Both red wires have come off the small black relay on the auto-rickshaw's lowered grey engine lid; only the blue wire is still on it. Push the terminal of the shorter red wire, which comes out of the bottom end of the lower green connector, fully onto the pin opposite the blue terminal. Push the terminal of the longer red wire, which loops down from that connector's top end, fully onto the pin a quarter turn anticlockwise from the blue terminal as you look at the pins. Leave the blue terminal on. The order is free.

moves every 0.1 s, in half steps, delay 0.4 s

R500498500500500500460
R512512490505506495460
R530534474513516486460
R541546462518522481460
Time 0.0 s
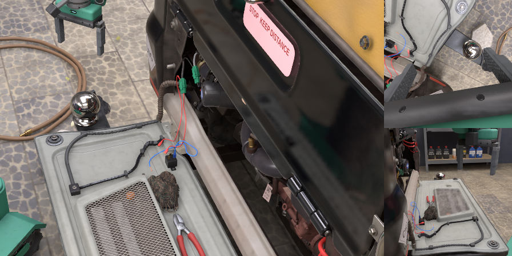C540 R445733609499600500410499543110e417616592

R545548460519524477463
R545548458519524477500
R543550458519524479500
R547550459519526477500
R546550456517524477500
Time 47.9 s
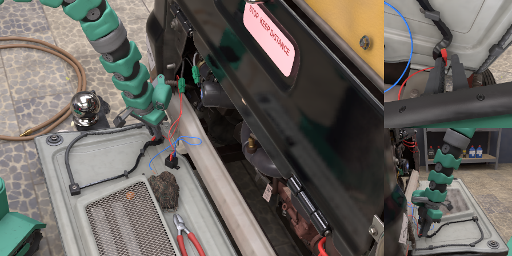C540 R497805608527594521425506566013e456688585

hold
hold
R500498498
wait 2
R500496500
hold
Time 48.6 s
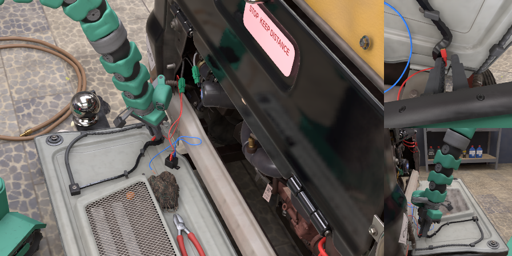C540 R497805608527594521425506566013e456688585

hold
R500498498500500500487
hold
hold
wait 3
R491482492498510498500
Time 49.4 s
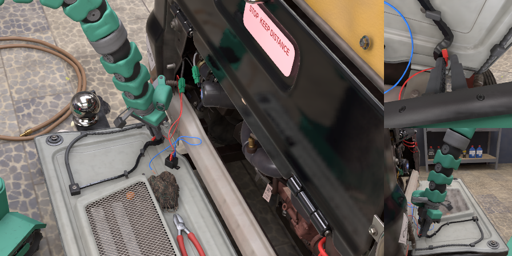C540 R498805607527594521425506566005e457688584

R485468485495522495500
R492476482491530492500
R495492483490532488500
R498498479493534486500
R498498481495534485500
R500498480495534483500
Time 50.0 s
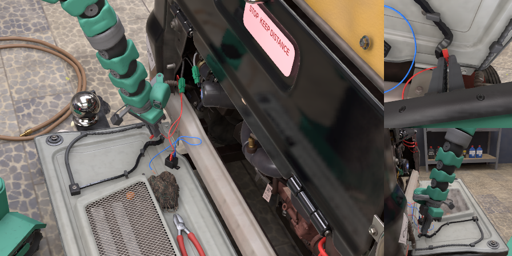C540 R496802606530594518431508572005e455684586

R500496480498532481500
R498496479500530480500
R496496479503530478500
R494498480504530478500
R496498481507528477500e474526505
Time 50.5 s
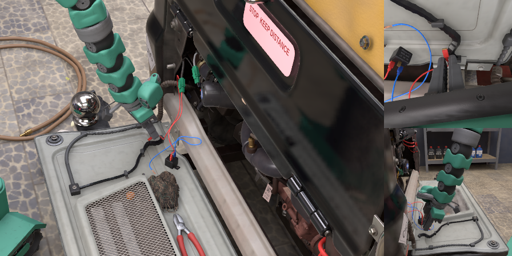C540 R496801601544590502457519588005e450685592

R498496481509524475500e478528499
R496494479512524474500e477528495
R494496478514522474500
R492498480516522475500
R492498482516520475500
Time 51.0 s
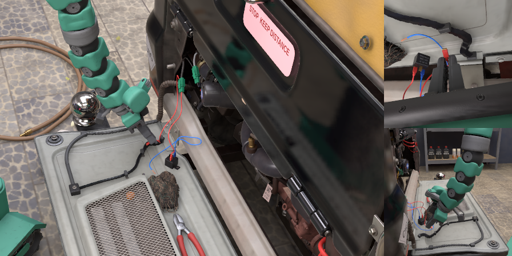C540 R495801596559580492486520597005e444689595

R494498480513518476500
R495506483510514482500
R495514485507510487500
R497520487504506493500
R496526489
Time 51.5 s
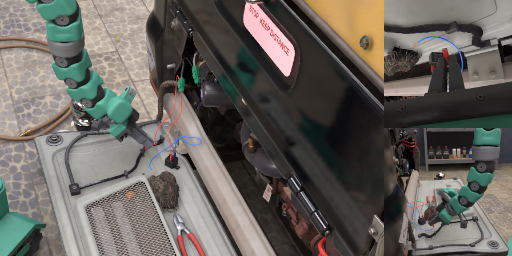C540 R493801591574566488510507599005e439697593

R495518493
hold
hold
hold
R500500502500500500507
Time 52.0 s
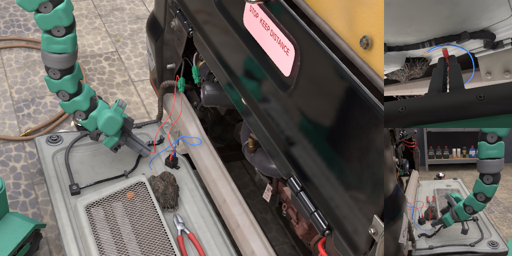C540 R492806587580559485519500598005e436707595

R496504501
R492502500
R490498500
R491496502
R491496502
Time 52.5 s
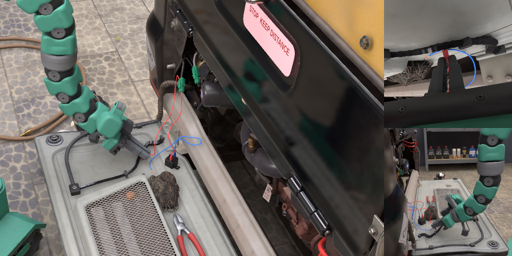C540 R492807587580559485519500598005e436707596

R491496502502500502507
R492496500
R494496501500500500500
hold
hold
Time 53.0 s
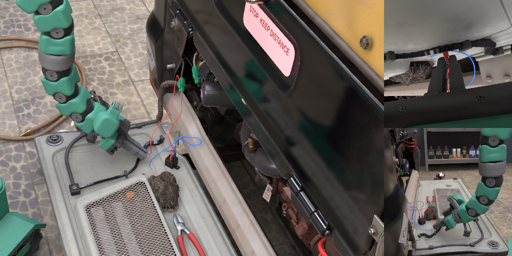C540 R490807587580558485519500598006e435708597

hold
R504486499502500502490
R509474498500500500500
R513464499498506498500
R515462499497512493500
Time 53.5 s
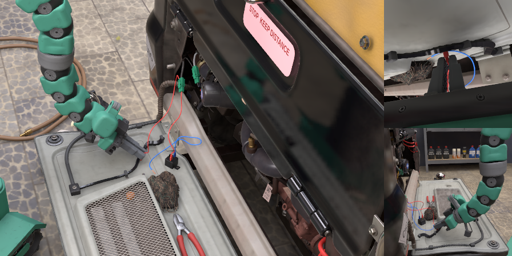C540 R489807587580558485519500598005e434708597

R521464498496518489500
R527466499495524485500
R528468502493526482500
R524470501493526482500
R527474497493524482500
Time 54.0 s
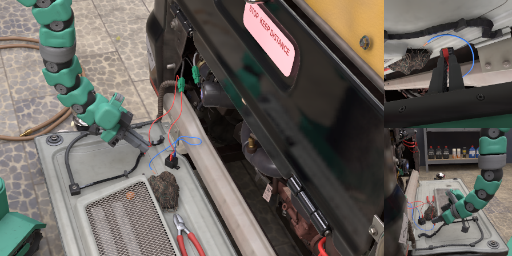C540 R492799587580556479525500597005e435702596

R526482493493522486500
R529492488494520489500
R528502483496514491500
R517502489497508493500
R505500497
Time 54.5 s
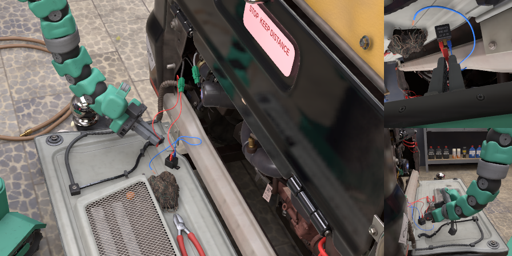C540 R500792586580542458546500589005e430706613

hold
hold
R508502491500498500500
R515504487500496500500
R513506486
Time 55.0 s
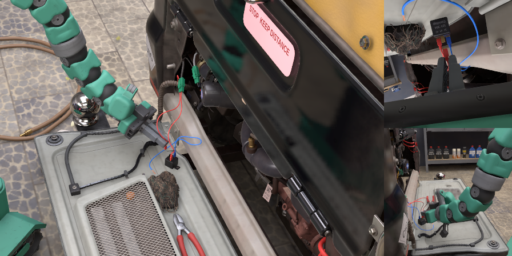C540 R505793583578536449554500584005e429713619

R509504494
hold
hold
hold
R500500500
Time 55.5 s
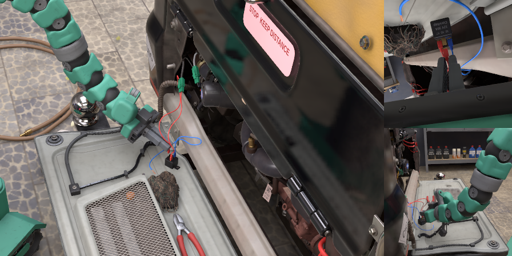C540 R507794581579536451553500585005e430715617

R500502500
R500502500
R500502500
hold
R500502500
hold
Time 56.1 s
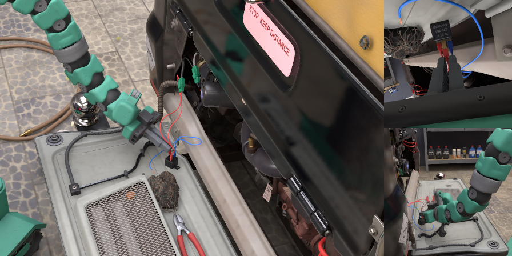C540 R508795581579536451553500585005e430716617

R498502500
hold
R500502500500500500500
hold
hold
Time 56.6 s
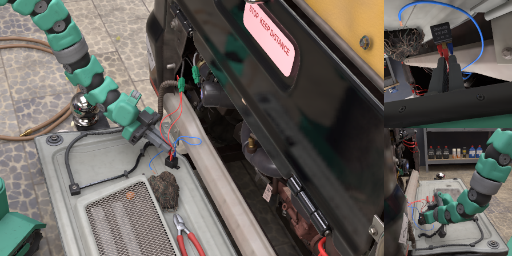C540 R508796581579536451553500585005e430717617

R500504498
R500508498
R498512500
R498514500
R500516500
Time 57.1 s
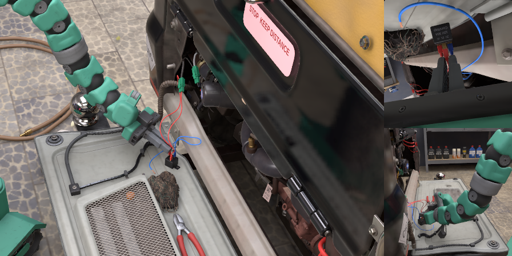C540 R508796581579536451553500585005e430718617

R500518500
R498518500
hold
R498514500
hold
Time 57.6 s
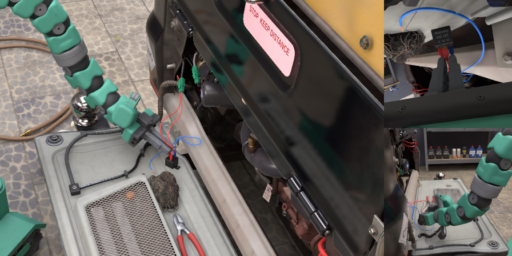C540 R508797581580534450553500585005e429720618

hold
R498512500
R498510500
R498504500
R498498502
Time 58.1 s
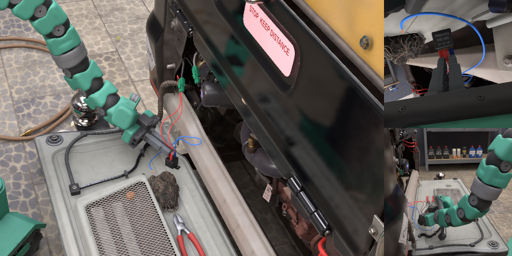C540 R508798581580534450553500585005e429721618

R500492500
R500486498502502500500
R503486496500512500500
R503490496500524500500
R500494498500528498500
R498498498500526500500
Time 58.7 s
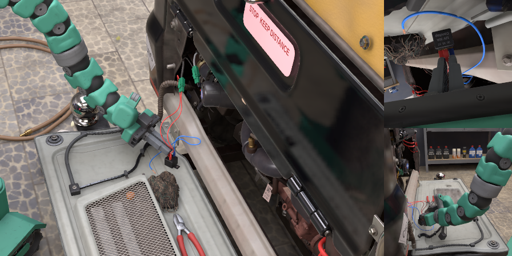C540 R508797581579536451553500585005e430719617

R498500500500518500500
hold
hold
hold
R500504500
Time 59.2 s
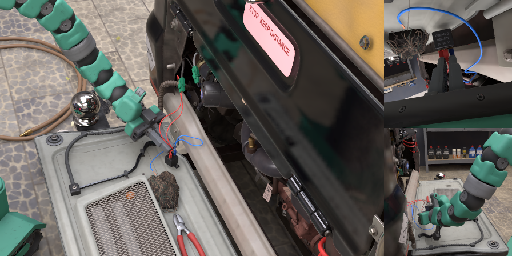C540 R508796581568536436568500573005e433719622

R500510500
R500508500
R500504500
hold
R500502500500500500510
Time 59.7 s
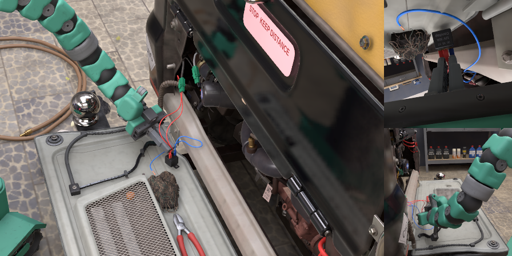C540 R508796581566536434571500571005e433721622

R500502500500500500508
hold
hold
hold
hold
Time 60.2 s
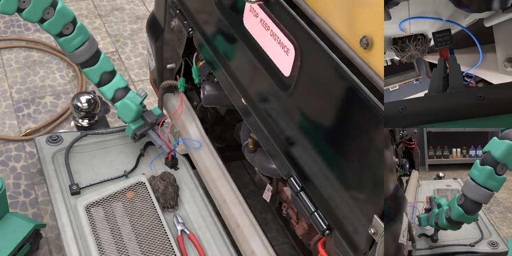C540 R508798581566535434571500571014e433723623

R492496507507500508500
R483494515513498515500
R477488524517496518500
R470486526517492518500
R466478528517484518500
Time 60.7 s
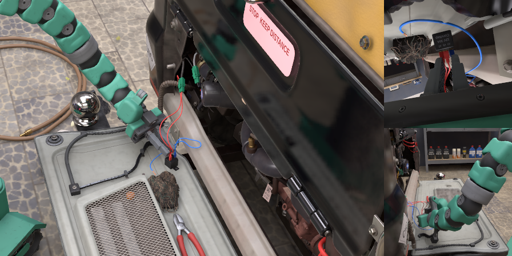C540 R508798581566535434571500571013e433723622

R456472526514478519531
R450464524512474519500
R448458524511472517500
R445452519509474516500
R447450518507476514500
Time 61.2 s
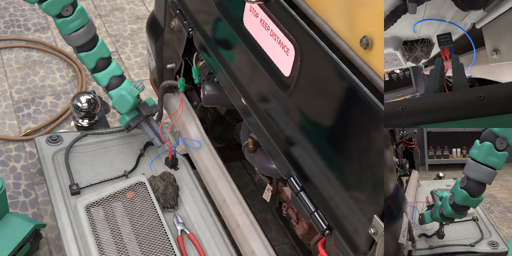C540 R501795587564554445565500576013e434705620

R467466511505486507500
R489486502
R498498498500500502500
hold
hold
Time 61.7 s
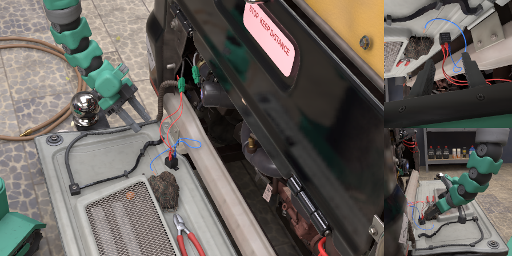C540 R487784594567567468544500590044e434680606

hold
hold
hold
hold
hold
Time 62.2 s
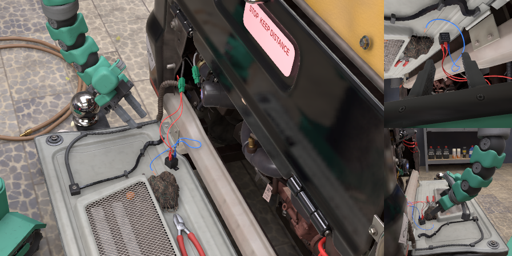C540 R485783594566568470542500591044e434678605

hold
hold
hold
hold
hold
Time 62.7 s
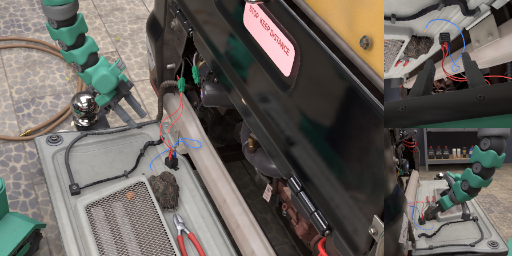C540 R485783594566568469542500591044e434678605

done
